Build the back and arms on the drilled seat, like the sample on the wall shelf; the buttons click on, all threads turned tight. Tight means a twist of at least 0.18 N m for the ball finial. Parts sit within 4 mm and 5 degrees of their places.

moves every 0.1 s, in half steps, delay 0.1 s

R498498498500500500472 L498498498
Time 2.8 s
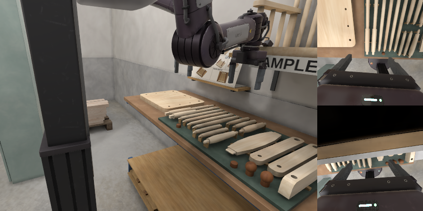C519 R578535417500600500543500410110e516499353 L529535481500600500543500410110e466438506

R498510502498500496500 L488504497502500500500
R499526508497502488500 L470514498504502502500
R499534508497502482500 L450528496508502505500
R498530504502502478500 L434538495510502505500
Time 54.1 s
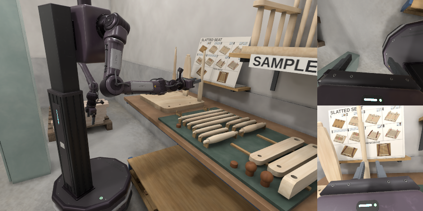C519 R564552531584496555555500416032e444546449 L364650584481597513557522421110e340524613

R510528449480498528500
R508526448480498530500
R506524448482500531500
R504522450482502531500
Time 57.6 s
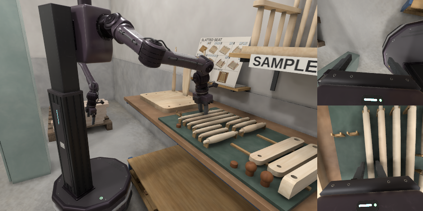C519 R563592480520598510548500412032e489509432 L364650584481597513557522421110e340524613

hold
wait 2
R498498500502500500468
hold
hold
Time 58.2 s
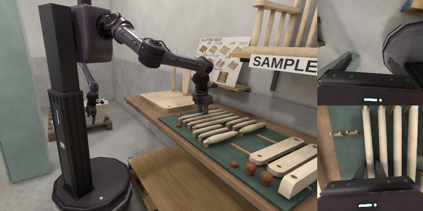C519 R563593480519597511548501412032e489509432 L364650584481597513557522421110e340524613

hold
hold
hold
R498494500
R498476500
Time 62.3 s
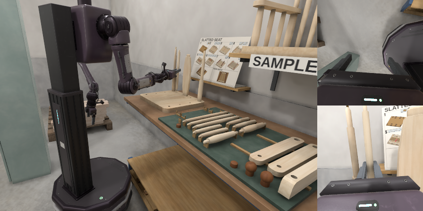C519 R540545605575478563564500423018e456555492 L364650584481597513557521421110e340524613

R500498498
hold
hold
hold
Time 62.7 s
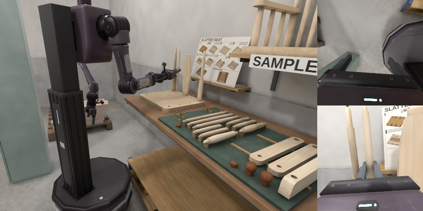C519 R540545605575478563564500423018e456555492 L364650584481597513557521421110e340524613

hold
hold
R500498496
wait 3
R500500496
R500504496
R500508496
R500510496
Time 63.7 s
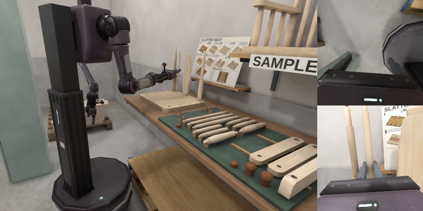C519 R541545604575478563564500424018e456555492 L364650584481597513557521421110e340524613

R500510496
R500510498
R500510498
R500508498
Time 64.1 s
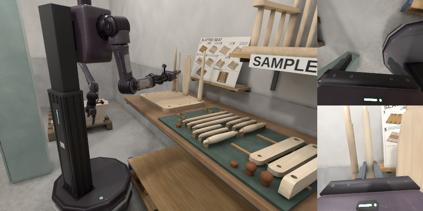C519 R541548604575478563564500424018e456555492 L364650584481597513557521421110e340524613

R500510498
R500510498500500500500
R500510496
R500510496
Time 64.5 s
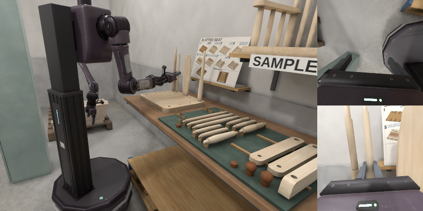C519 R541550604575478563564500424018e456555492 L364650584481597513557521421110e340524613

R500510498
R500506498
hold
hold
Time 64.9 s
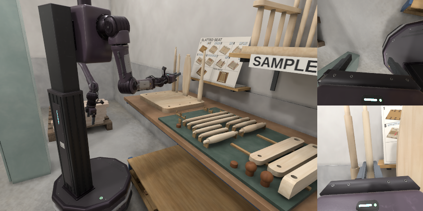C519 R541552604574477563564500424018e456555493 L364650584482597513557521421110e340524613

R500500498
hold
hold
hold
R500498498
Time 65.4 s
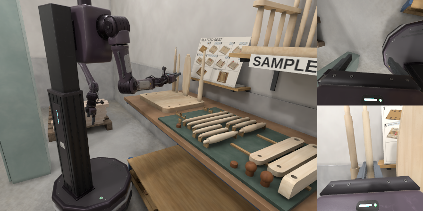C519 R541552604575477563564500424018e456555493 L364650584481597513557521421110e340524613

R500498498
hold
hold
R500498498500500500511
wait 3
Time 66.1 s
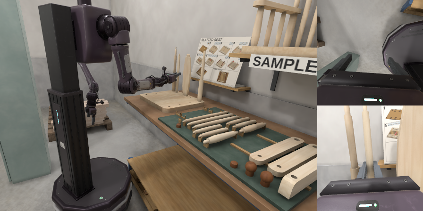C519 R541552604575478563564500424020e456555493 L364650584481597513557521421110e340524613

R498498496
R487498487
R472500474
R461498461
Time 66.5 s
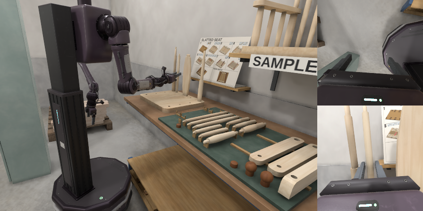C519 R539552603575478563564500424029e454555490 L364650585481597513557521421110e340524613

R456494452
R466494445498500504500
R485498441493500509500
R508504430489500515500
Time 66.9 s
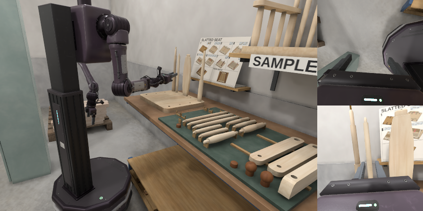C519 R531551592575481563564500424029e448555477 L364650584481597513557521421110e340524613

R524508420484500519500
R535510411482500523500
R538510405480500524500
R536512403478500526500
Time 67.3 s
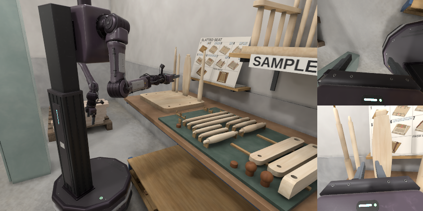C519 R536553574576501564564501424029e449551460 L364650584481597513557521421110e340524613

R536514401478500526500
R534518400478500528500
R532522400478502528500
R530524402478504528500
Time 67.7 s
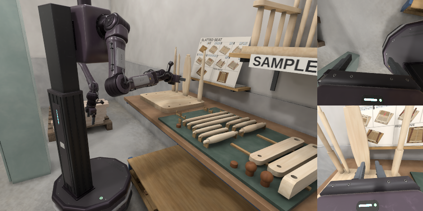C519 R544557553573527562564501423029e452541442 L364650584481597513557522421110e340524613

R528526404478504528500
R526528406478506528500
R523532408478506528500
R523532408478506528500e532466474
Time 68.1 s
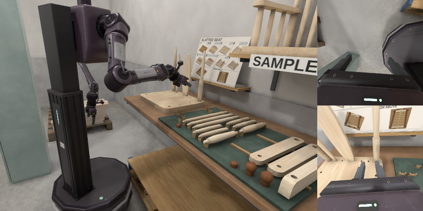C519 R550563532567552553561502421029e456533433 L364650584481597513557522421110e340524613

R524532406478506530500
R526532406478506530500
R525530408480506530500
R525528408480506530500
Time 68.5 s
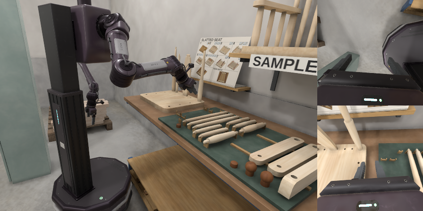C519 R556570511555573540557501418029e465526430 L364650584481597513557522421110e340524613

R528528406478506530500
R528528406478508530500e564458499
R528526406480508530500e564454501
R525526410482506529500e562452505
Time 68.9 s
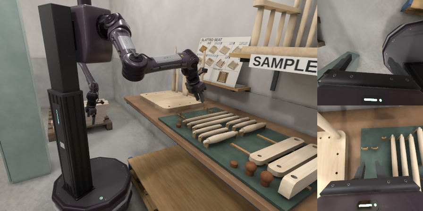C519 R562577490538589524552501415029e478518429 L364650584481597513557522421110e340524613

R525522418482506527500e562440505
R519516433486506521500e554442506
R514508453491504513500
R504504472493502507500
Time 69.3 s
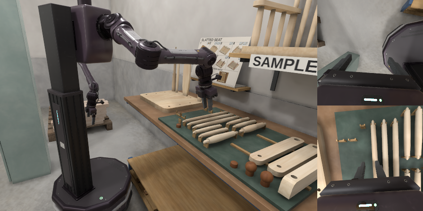C519 R568581474522597513548501412029e488507431 L364650584481597513557522421110e340524613

hold
hold
hold
R498498500
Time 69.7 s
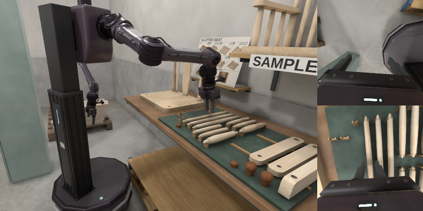C519 R568582472520597511548500412029e489507431 L364650584481597513557522421110e340524613

hold
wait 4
R496498502
hold
R496498502
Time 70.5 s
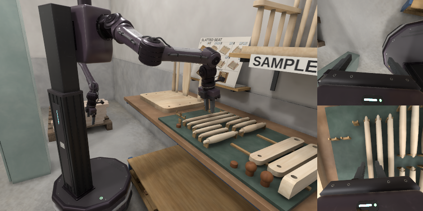C519 R568582472520597511548500412029e489507431 L364650584481597513557522421110e340524613

hold
hold
R498512500
R498526502
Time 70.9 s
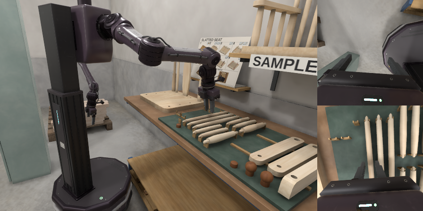C519 R568583472520597511548500412029e489507431 L364650584481597513557522421110e340524613

R498534502
R498532500500500500500
R496530500
R496524500
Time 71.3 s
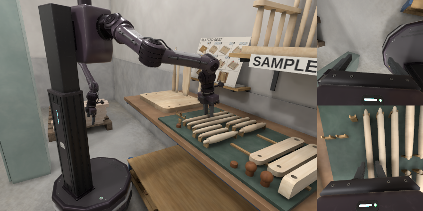C519 R568591472519598511548500412029e490508432 L364650584481597513557522421110e340524613

R498512500
hold
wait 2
R496498500500500500470
hold
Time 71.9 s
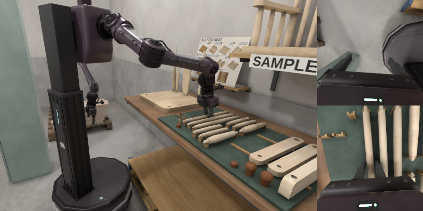C519 R568592472519597511548500412029e490509432 L364650584481597513557522421110e340524613

hold
hold
hold
hold
hold
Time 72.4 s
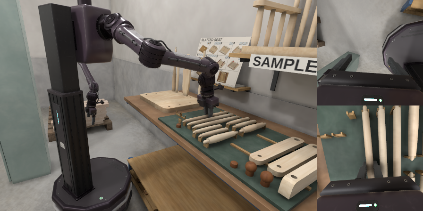C519 R568592472520597510547500412018e490509432 L364650584481597513557522421110e340524613

hold
R496486502
R496466502
R494448504
R491440509502502496500
